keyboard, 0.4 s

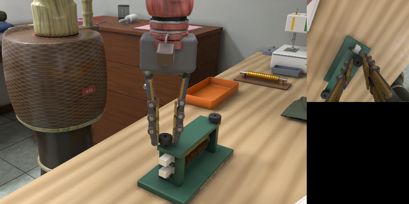R 25 262 497, 0 100 0, -100 0 6, 25. Camera 383, 0 38 93, 100 -1 0

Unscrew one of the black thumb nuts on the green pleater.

> q14 z10
